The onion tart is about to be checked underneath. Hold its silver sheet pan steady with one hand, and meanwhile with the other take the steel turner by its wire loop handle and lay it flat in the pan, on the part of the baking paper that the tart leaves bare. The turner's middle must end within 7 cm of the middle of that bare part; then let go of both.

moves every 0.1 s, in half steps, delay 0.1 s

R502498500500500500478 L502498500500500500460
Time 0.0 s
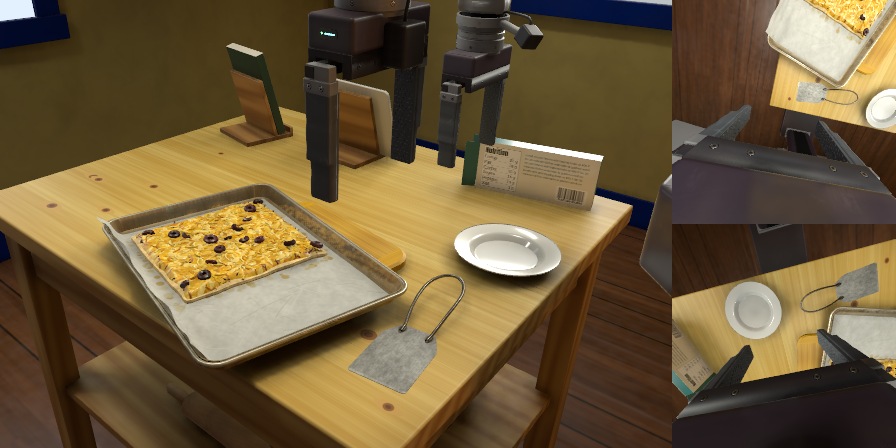C528 R549584466500600500436500423110e596478445 L507559385500600500564500577110e558460363

R502502496498504500500 L498506500502496500460
R503508492496512500500 L492518503504490500460
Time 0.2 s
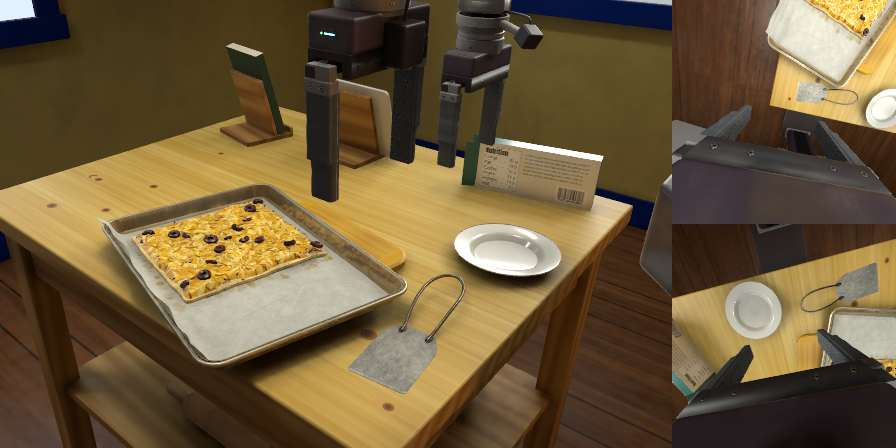C528 R549584466500600500435500424102e596478445 L507559385500600500564500577077e558460363

R502520484490526499500 L477542505506478499461
R499534474484540498500 L459568509510464497500
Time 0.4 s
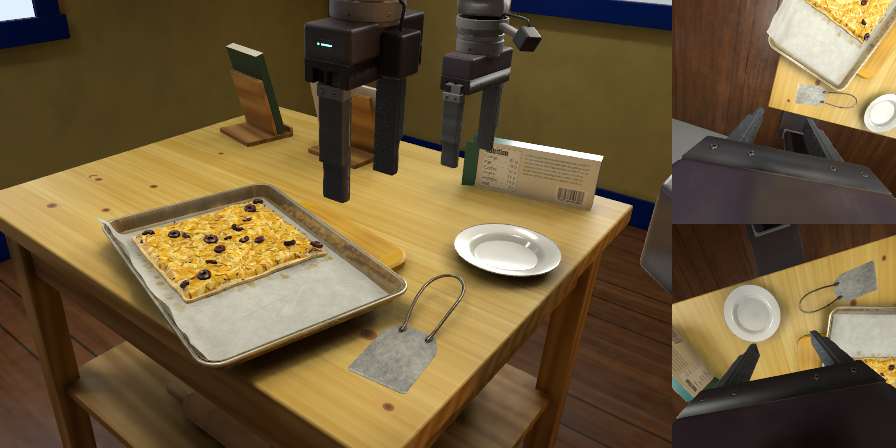C528 R549585465500600498431499427088e595478445 L505562386500600502560498580054e557460363

R498542468482550498500 L448584512515456496500
R496542467480552498500 L446588514514454498500
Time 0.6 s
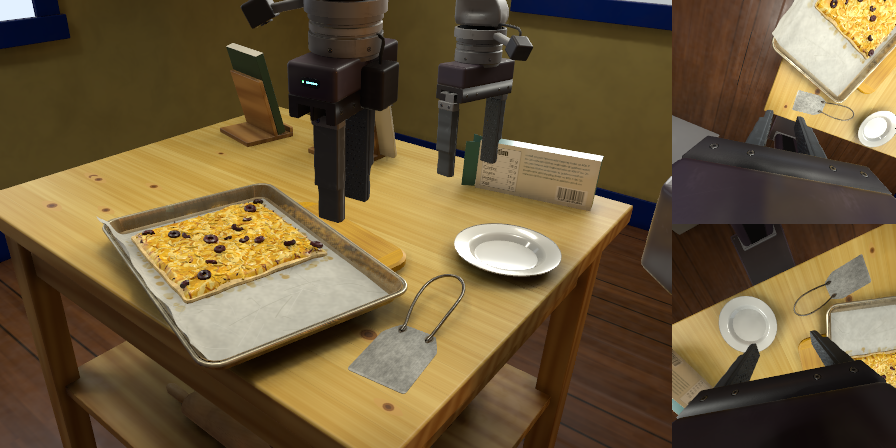C528 R548590461500599490418495444088e593482447 L499572387502600507544493589038e546467365

R496542467480552498500 L448586512514452498500
R498540468480552498500 L450582512516452498500
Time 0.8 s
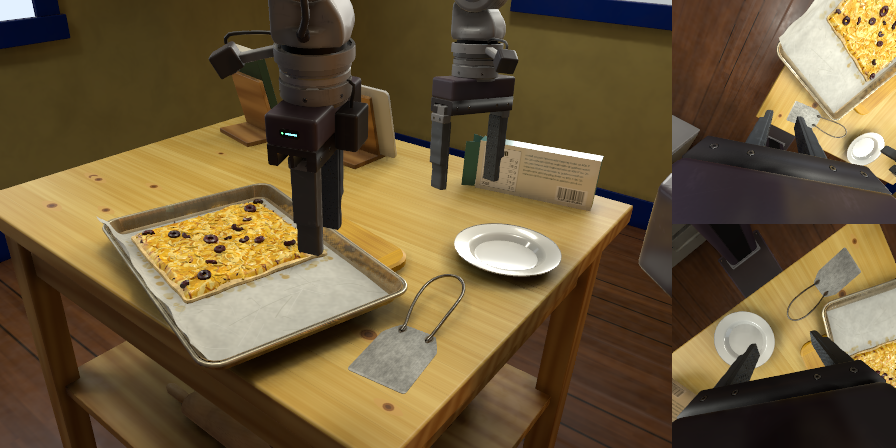C528 R547594458499599485410493456088e592483448 L495579389502599511533489594038e542469366

R500540468480554498500 L454578513516452498500
R498540470480554498500 L456576513514452500500
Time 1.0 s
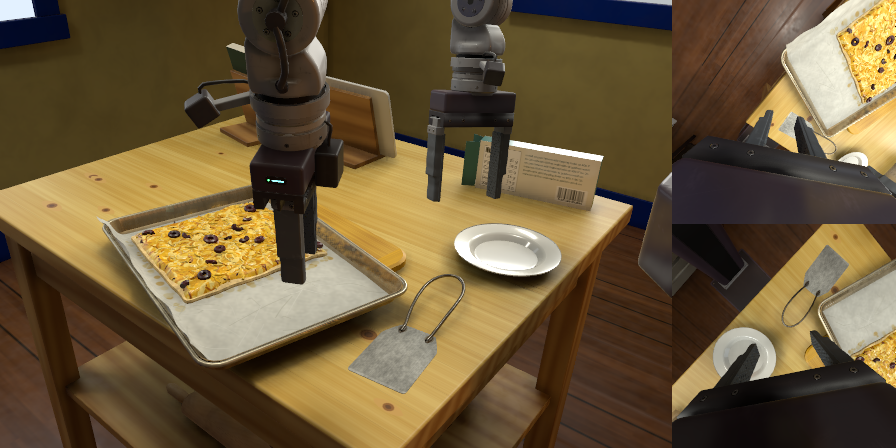C528 R547600454496597477402491480088e590488450 L488590390501598518512482598038e532479366

R495540471480552498500 L458574513514450500500
R493538473480552500500 L462570516516452498500
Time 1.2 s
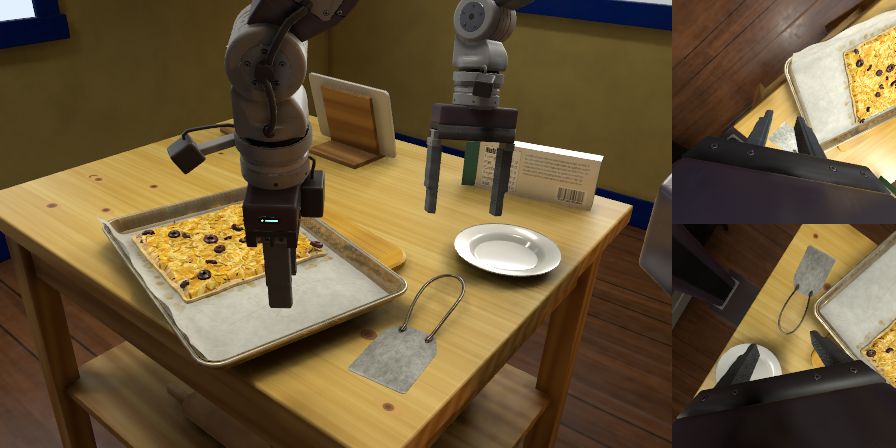C528 R546604451492595471400492500088e589491452 L483598392499597523494477597038e527485366

R491538475480552500500 L466564516516452498500
R491538475480552498500 L472558515514452500500
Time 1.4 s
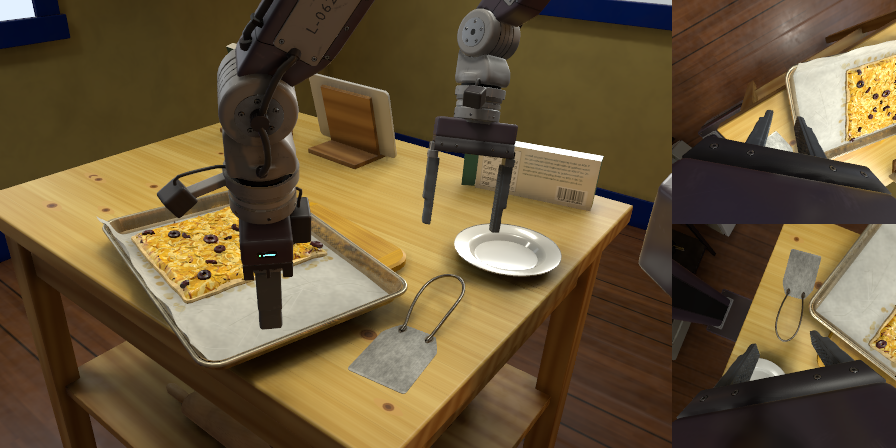C528 R545607449488594467401493515088e588492453 L481604393497596527482473595038e525488365

R493534477482550498500 L478550514514454500500
R492530483484544500500 L484540514514460500500
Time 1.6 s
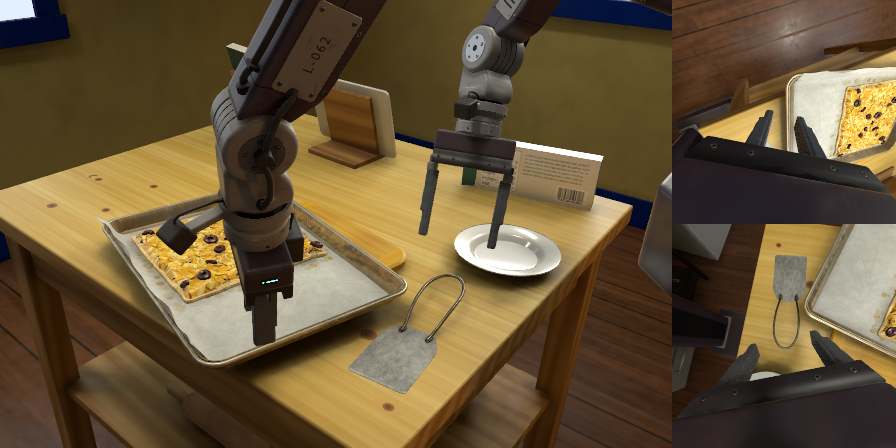C528 R543612446481591463408496538088e587496454 L477611395492595531462468587038e521496365

R495522487488534501500 L491528511510468499500
R497512492492522501500 L495516507506478499500
